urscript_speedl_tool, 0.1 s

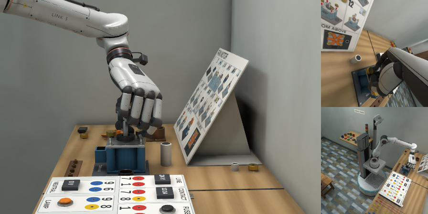R -67 309 1206, -19 97 -17, 68 0 -73, 8, tips 25 46 154, 25 88 156, 9 61 105, -14 57 93, -30 56 84. Base. Camera 390, 0 19 98, 100 0 0

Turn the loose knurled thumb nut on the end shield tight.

speedl(in_tool([0.051, 0.009, -0.011, 0.00, 0.00, 0.00]), a=5)
rq_move(242)
set_thumb([0.000, 0.000, 0.000])
set_index([0.000, 0.000, 0.000])
set_middle([0.000, 0.000, 0.000])
set_ring([0.000, 0.000, 0.000])
set_little([0.000, 0.000, 0.000])
set_base([0.000, 0.000, 0.00])
